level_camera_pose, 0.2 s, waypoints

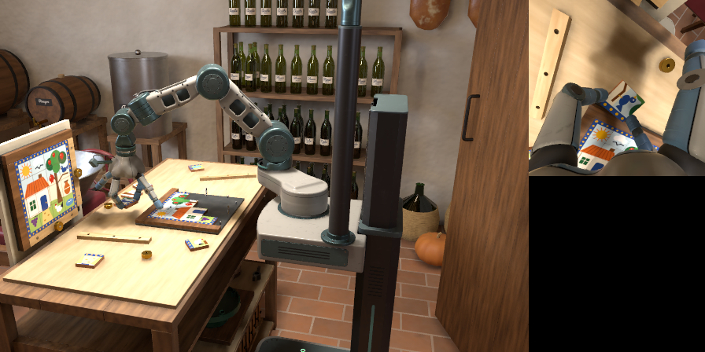R -434 614 1419, -7 100 4, 47 0 88, 49, tips 0 -33 157, 125 0 137, 0 36 157, -125 0 137. Base. Camera 1510, 0 35 94, 100 0 0
R392653605493600504547500588049t500500500i500500500m500500500r500500500 B500500500

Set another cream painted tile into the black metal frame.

R416653621494600498470500595035t500512496i501500499m500477491r500500499
